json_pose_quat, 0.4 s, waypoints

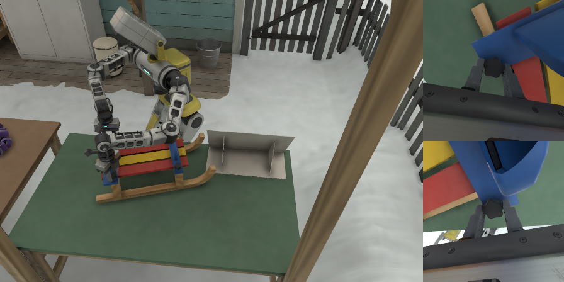R 434 142 167, 0 0 -100, 81 -58 0, 32. L 539 362 166, 0 0 -100, -89 -45 0, 32. Base. Camera 824 1370 1318, -47 -55 -69, -77 64 2
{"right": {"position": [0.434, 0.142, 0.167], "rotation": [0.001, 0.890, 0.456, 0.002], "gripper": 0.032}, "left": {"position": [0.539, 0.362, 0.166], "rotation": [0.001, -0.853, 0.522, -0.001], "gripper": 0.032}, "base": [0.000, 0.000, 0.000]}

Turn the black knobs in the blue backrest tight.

{"right": {"position": [0.434, 0.142, 0.166], "rotation": [0.001, 0.985, 0.175, 0.002], "gripper": 0.028}, "left": {"position": [0.539, 0.362, 0.164], "rotation": [0.001, -0.661, 0.751, -0.002], "gripper": 0.028}}
